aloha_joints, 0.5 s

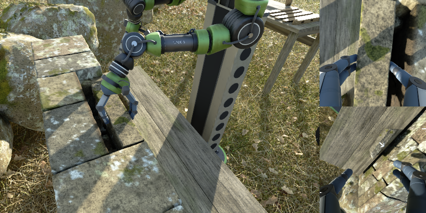R joints -13 -28 118 -27 -108 -34, 294 -234 928, 29 -2 -96, 66 73 18, 93, tips 0 -56 145, 12 55 147, -12 54 147. L joints -18 -7 94 -34 -52 -154, 486 180 904, 8 29 -95, 100 1 8, 66, tips 0 42 145, 12 -40 147, -12 -41 147. Torso joints 799. Base. Camera 620 675 1389, -38 -65 -65, -88 46 5
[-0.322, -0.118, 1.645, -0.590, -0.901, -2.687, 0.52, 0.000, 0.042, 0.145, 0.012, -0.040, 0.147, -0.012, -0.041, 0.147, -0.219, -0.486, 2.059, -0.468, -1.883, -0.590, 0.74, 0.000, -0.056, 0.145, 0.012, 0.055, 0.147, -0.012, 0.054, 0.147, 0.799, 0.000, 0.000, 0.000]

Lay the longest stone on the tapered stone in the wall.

[-0.323, -0.124, 1.652, -0.595, -0.899, -2.682, 0.75, 0.000, 0.058, 0.146, 0.012, -0.055, 0.147, -0.012, -0.054, 0.147, -0.219, -0.485, 2.059, -0.468, -1.884, -0.591, 0.74, 0.000, -0.056, 0.145, 0.012, 0.055, 0.147, -0.012, 0.055, 0.146, 0.799, 0.000, 0.000, 0.000]
